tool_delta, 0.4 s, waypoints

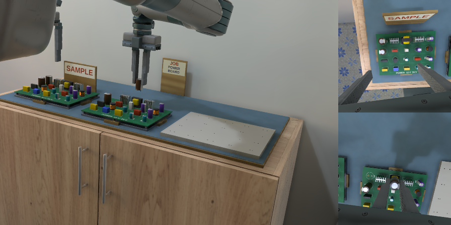R -80 323 1335, 0 100 0, 90 0 -43, 25. L -455 278 1425, 0 100 0, 94 0 -34, 128. Base. Camera 446, 2 31 95, 100 -8 0

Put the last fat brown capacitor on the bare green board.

R486404526501500499496 L500499500 B500500500
